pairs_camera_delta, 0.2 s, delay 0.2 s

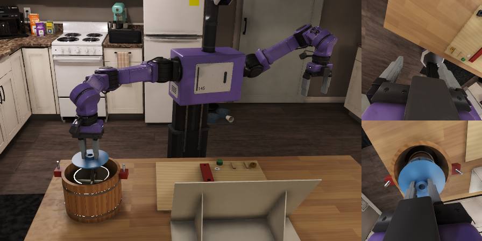R -309 116 1177, -3 91 41, 100 3 0, 31. L 561 -122 1448, -3 91 41, -93 13 -35, 94. Base. Camera 1695, 3 -91 -41

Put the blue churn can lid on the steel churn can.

R: position x=+0 y=+32 z=+14 rotation rx=-0.1 ry=+0.0 rz=-0.1 grip=-6 | L: position x=+0 y=+0 z=+0 rotation rx=-0.1 ry=+0.0 rz=+0.0 | base forward=+0 left=+0 turn_left=+0.0
